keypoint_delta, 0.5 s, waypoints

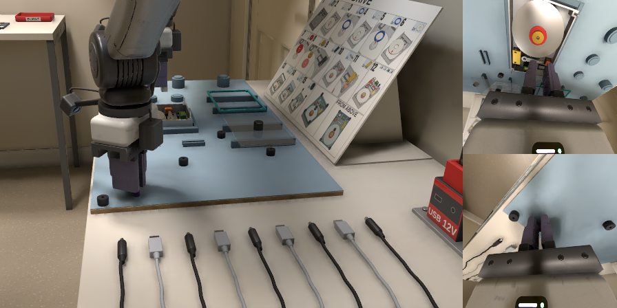R -135 313 619, 0 100 0, 31 0 95, 9. L -138 249 927, 0 100 0, -26 0 97, 15. Base. Camera 347, 1 40 92, 100 -3 0

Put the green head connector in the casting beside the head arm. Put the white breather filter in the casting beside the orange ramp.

R500500500503500508498500492 L531541524503500495497500503 B500500500
